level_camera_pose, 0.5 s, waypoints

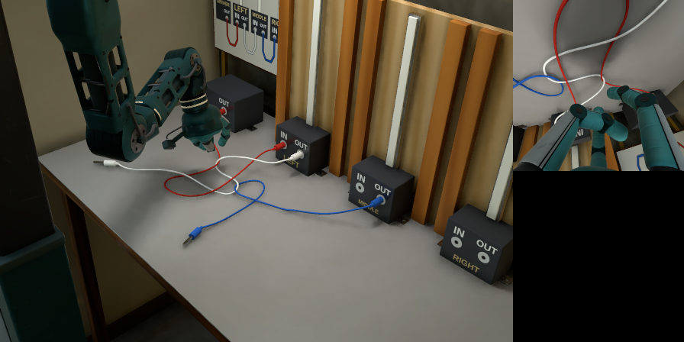R -97 731 1192, 19 88 44, -17 -41 89, 35, tips 0 30 106, 21 12 153, -20 12 152. Base. Camera 1638, 0 56 83, 100 -1 0
R476683548519588544483459589035t500500500i500500500m500500500 B500500500

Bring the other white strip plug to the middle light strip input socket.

R451683553498594534430475567035t500499499
